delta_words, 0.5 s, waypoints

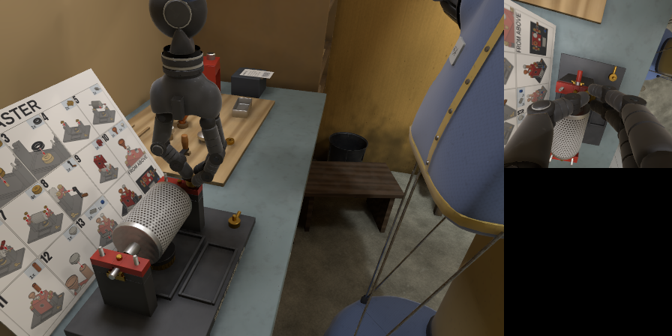R -98 343 514, 0 100 1, 99 0 -11, 0, tips 0 -9 173, 15 9 177, -15 14 177. Camera 1293, 1 55 84, 100 -3 0

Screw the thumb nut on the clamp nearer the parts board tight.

R right 1 down 4 near 3 cw 56t500523487i500481491m500477489
